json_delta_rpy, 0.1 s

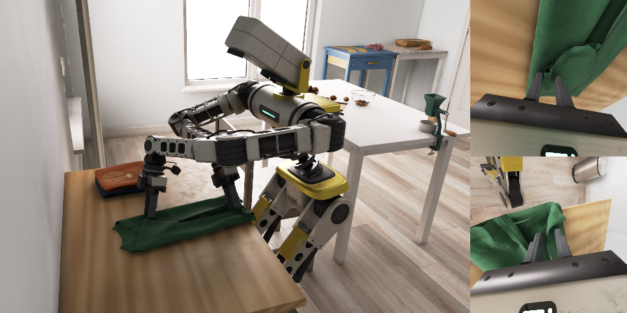R 257 52 36, -3 62 -78, 1 78 62, 26. L 520 -16 39, 23 24 -94, -7 97 23, 26. Base. Camera 803 1041 710, -44 -80 -41, -88 47 3

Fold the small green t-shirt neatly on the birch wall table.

{"right": {"position": {"x": 0.7, "y": -4.4, "z": 1.5}, "rotation": {"roll": -1.3, "pitch": 0.0, "yaw": 0.5}}, "left": {"position": {"x": -0.4, "y": -5.0, "z": -1.2}, "rotation": {"roll": -1.9, "pitch": -0.1, "yaw": -0.6}}}
